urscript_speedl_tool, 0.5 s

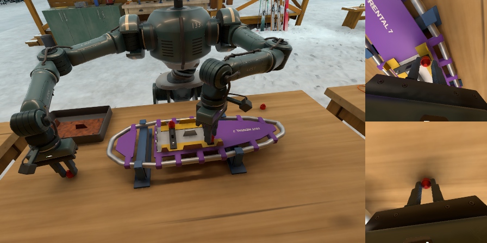R -394 478 340, 1 100 -1, -97 0 -25, 23. L 71 393 401, 0 100 1, -54 1 -84, 28. Base. Camera 501, -3 64 77, 100 4 0

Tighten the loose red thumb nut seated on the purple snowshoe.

speedl(in_tool([0.000, 0.000, 0.000, 0.00, 0.00, 0.00]), a=5) # right
rq_move(255) # right
speedl(in_tool([0.001, 0.000, -0.002, 0.00, 0.00, -1.36]), a=5) # left
rq_move(255) # left
set_base([0.000, 0.000, 0.000])
